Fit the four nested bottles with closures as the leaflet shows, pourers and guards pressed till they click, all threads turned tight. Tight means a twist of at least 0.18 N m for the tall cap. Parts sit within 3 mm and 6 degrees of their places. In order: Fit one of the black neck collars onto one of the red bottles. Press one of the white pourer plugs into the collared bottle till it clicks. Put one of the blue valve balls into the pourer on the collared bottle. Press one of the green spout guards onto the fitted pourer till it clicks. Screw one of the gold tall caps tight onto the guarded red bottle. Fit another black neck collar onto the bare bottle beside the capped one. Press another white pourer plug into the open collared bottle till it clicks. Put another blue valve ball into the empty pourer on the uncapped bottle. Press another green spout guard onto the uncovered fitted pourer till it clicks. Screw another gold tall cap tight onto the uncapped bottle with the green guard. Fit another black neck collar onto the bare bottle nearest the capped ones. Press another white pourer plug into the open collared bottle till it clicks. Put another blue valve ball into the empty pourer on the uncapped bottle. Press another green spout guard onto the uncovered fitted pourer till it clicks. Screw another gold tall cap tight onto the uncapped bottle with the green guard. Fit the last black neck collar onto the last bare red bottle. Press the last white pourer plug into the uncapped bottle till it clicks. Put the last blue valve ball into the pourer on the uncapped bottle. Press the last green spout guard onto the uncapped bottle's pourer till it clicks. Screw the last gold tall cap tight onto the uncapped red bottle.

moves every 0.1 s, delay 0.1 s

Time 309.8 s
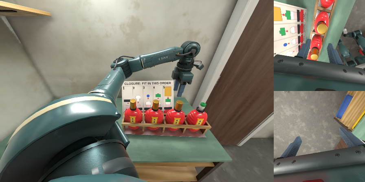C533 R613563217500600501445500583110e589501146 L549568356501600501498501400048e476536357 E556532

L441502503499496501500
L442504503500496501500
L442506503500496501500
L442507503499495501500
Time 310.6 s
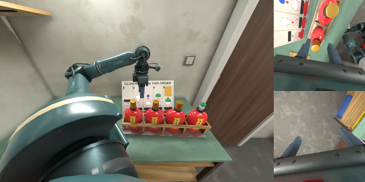C533 R613563217500600501445500583110e589501146 L500574359501600501511501401048e429542345 E556532

L445516503500496500500
L445518503500495500500
L446519503500495501500
L446520503499496501500
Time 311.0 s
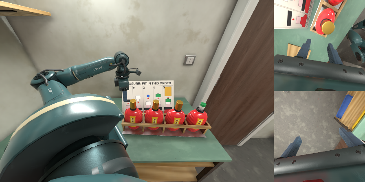C533 R614563217500600501445500583110e589501146 L477582360501600501518501402048e411543327 E556532

L447521503500496500500
Re501500500 L447523503500495500500e476504457
Re501499500 L448524502500496500500e481505460
L449525503500496500500e487504465
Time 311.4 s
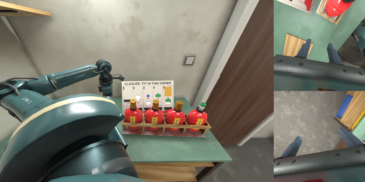C533 R613564217500600501445500583110e589502146 L455592361501600500524500403048e400544309 E556532

L449527503500495501500e489503467
L450528503500495501500e492504471
L451528503500496500500e494503476
L451530503500496500500e496505480
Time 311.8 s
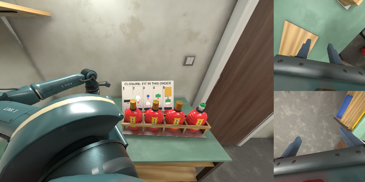C533 R614564217500600501445500583110e589502146 L433604362501600500530500405048e396546297 E556532

L451531502500496501500e497508483
L452530503501496500500e498507486
L452533503501495500500e499509490
L454532502500495500500e500510495
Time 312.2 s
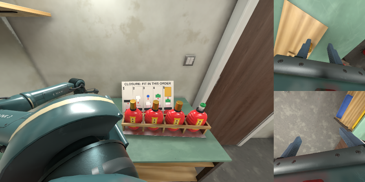C533 R613564217500600501445500583110e589502146 L413617363501600500536500407048e396549291 E556532

L458531502500496501500
L463529502500496501500e501500506
L472523502500497501500e501494510
L481516501500497500500e501497507
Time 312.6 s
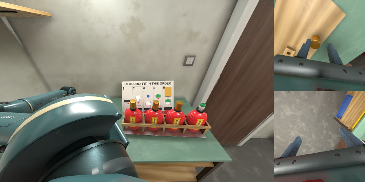C533 R614564217500600501445500583110e589502146 L397630364500600500541500409048e396550293 E556532

L491509501e501500504
hold
L500500500
hold
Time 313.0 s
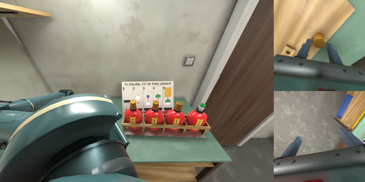C533 R613565217500600501445500583110e589502146 L395632364501600500543500409048e396551294 E556532

L500501500
L500507500
L500514501
L500516501
L501514500
